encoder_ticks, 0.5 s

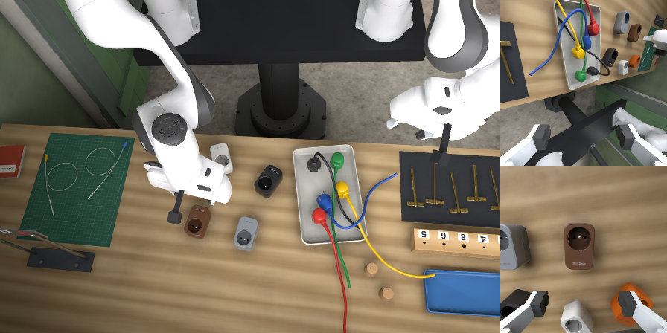R joints -14 37 33 99 -33 45 48, 731 -190 106, 14 -3 -99, -23 -97 -1, 80. L joints 6 6 -11 117 40 66 -25, 620 306 245, 0 -58 -82, 0 -82 58, 76. Camera 1069 50 1083, -39 -10 -92, -4 100 -9
1889,2473,2425,3170,1676,2565,2594,80,2114,2118,1928,3383,2506,2802,1769,76

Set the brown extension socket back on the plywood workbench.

1776,2245,2532,3411,1785,2531,2574,80,2114,2119,1929,3383,2506,2802,1769,76
